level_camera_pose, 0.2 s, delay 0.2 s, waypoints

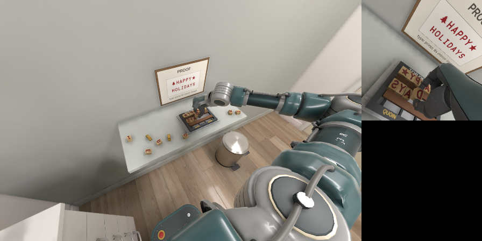R 91 477 449, 0 100 0, -47 0 88, 11, tips 15 29 124, 15 65 125, 6 45 63, -10 43 56, -22 41 51. Camera 1384, 0 77 64, 100 0 0
R523619362500600500453500588011t500500500i500500500m500500500r500500500l500500500

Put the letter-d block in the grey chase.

R523620362500600501454499589000t501510497i502491498l501499501
